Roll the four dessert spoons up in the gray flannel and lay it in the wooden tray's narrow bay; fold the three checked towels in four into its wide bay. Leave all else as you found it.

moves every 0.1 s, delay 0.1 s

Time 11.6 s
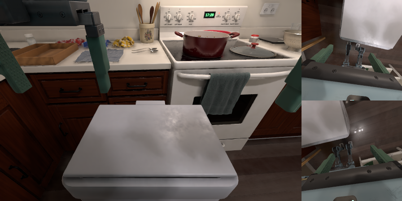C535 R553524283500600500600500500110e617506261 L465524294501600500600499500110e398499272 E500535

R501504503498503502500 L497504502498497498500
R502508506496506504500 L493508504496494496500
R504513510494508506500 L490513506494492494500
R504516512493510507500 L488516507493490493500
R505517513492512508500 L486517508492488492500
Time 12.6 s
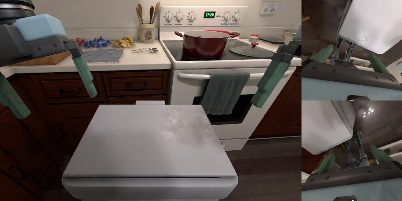C535 R557537293476596483593517468110e624519260 L455537300524596483593482533110e383514270 E500535

R505516513492512508500 L487516509492488492500e483515490
R505516513492512508500 L487516509492488492500
R504516514492512508500 L486516510492488492500
R504516515492512508500 L486517510492488492500
R504516515492511508500 L487516510492488492500
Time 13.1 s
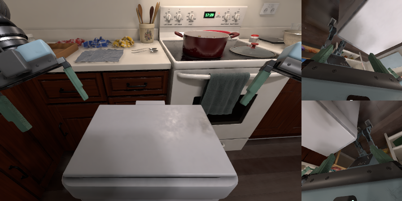C535 R559547301455586476577525442110e629528257 L447547306546586476577475559110e372525264 E500535

R505516514492511508500 L487515510492488492500
R505516514492512508500 L486516510492488492500
R504516515492512508500 L486516510492488492500
R504515515492512508500 L487515510492489492500
R505516515492512508500 L487516511492488491500
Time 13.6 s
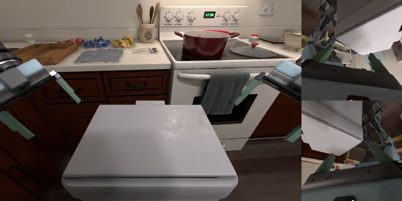C535 R562555309438575475560525424110e631534256 L440555311562575476559475576110e367532260 E500535

R505517515492512508500 L488517511492488491500
R504518514492512509500 L488518510492488492500
R502522512492512508500e504510495 L491522508492488492500e493509489
R500526509492512508500e504510494 L495527506492488492500
R497531506492512508500 L499531505492489492500
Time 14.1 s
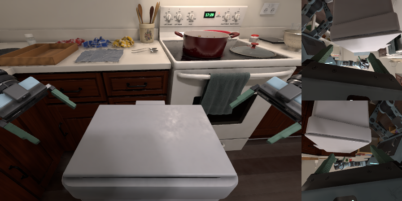C535 R564567317421559482535518408110e633541254 L433567316579558483534481592110e362541254 E500535

R496536504492512508500 L503536503492488492500
R495538503492511508500 L505538503492488492500
R494540502492511508500 L506540502492488492500
R494541502492512508500 L506541502492488492500
R493540502492512508500 L507540502492489492500
